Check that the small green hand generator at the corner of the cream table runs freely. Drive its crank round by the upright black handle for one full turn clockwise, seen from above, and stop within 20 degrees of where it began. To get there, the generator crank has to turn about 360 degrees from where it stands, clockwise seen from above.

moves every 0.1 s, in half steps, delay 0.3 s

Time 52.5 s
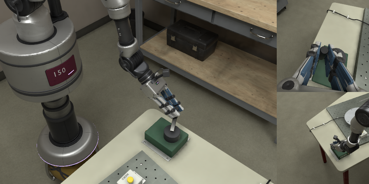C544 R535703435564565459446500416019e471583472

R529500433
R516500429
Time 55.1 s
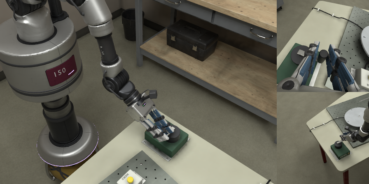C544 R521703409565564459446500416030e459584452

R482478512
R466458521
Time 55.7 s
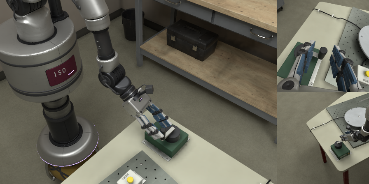C544 R517697412565564459446500416053e458579453

R455446528
R471466518
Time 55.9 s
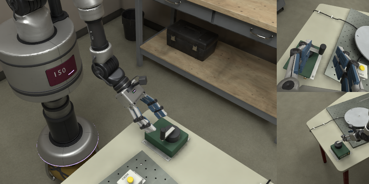C544 R511690416565564459446500416070e454571455

R488482509
hold
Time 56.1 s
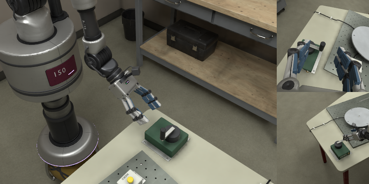C544 R506683419565564459446500416072e450564458

hold
hold
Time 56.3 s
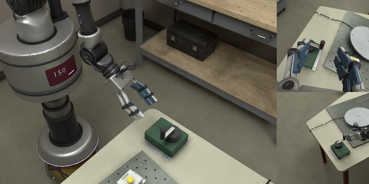C544 R503680421565564459446500416072e447560459

hold
hold
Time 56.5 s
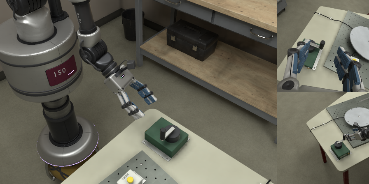C544 R503680421565564459446500416072e447559460

hold
hold
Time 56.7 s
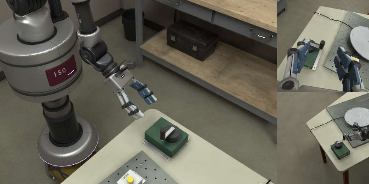C544 R503680421565564459446500416072e447559460

hold
hold
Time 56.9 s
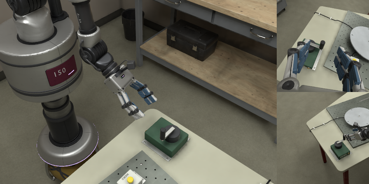C544 R503680421565564459446500416072e447559460

hold
hold
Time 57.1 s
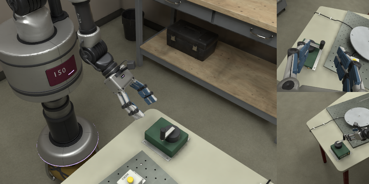C544 R503680421565564459446500416072e447559460

hold
hold
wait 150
done
